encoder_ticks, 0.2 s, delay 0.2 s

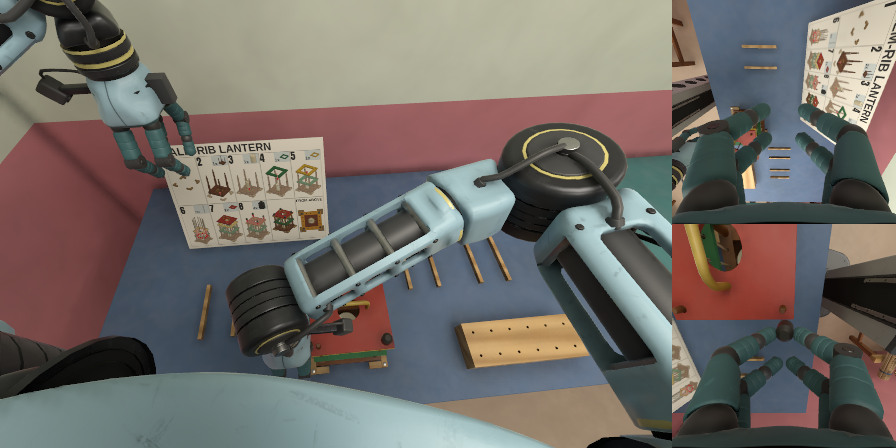R joints 90 -10 -103 116 -96 78 111, 185 95 230, 0 0 -100, -96 -27 0, 15, tips 19 -15 132, 19 16 131, -19 10 129, -19 -9 129. L joints 87 74 -61 119 -78 113 62, 382 311 434, 0 0 -100, 96 26 0, 28, tips 19 22 131, 19 -22 131, -19 -22 131, -19 21 131. Torso joints 814. Base. Camera 122 15 721, 54 9 -84, 17 -98 0
3074,1938,875,3369,956,2937,3311,15,19,-15,132,19,16,131,-19,10,129,-19,-9,129,3036,2888,1356,3398,1165,3336,2758,28,19,22,131,19,-22,131,-19,-22,131,-19,21,131,814,0,0,2048

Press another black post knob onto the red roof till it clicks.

3074,1965,863,3392,946,2929,3309,1,19,-9,130,19,9,129,-19,8,129,-19,-7,129,3036,2887,1356,3397,1165,3337,2758,28,19,22,131,19,-23,131,-19,-22,131,-19,21,130,814,0,0,2048
